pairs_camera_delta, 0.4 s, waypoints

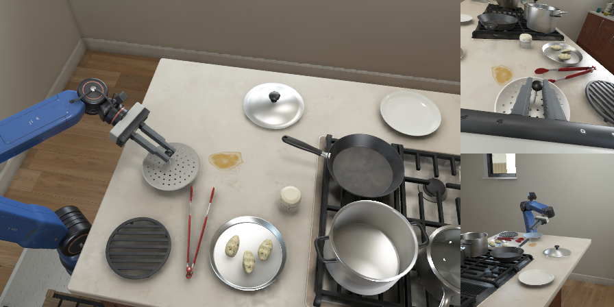R -182 1 1230, 79 60 8, -49 71 -50, 21. Camera 2017, -1 -57 -82

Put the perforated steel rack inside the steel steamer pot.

position x=+5 y=-19 z=-34 rotation rx=+0.2 ry=-0.2 rz=-0.4 grip=-21
